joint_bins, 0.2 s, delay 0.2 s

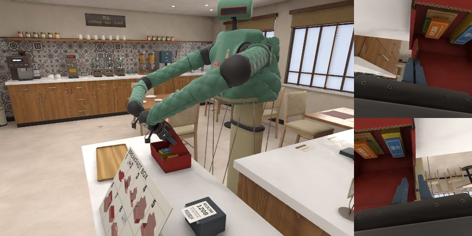R joints 63 29 -85 96 -74 101 64, 598 -24 1031, -69 0 -72, 7 -100 -7, 24. L joints 88 39 -120 101 -62 86 44, 596 194 1020, -69 5 -72, -13 -99 6, 2. Torso joints 920. Base. Camera 1085 1181 1499, -44 -85 -29, -89 46 0

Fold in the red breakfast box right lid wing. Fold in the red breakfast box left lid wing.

125 137 132 131 137 125 135 56 128 128 128 128 128 128 128 8 128 128 128 128
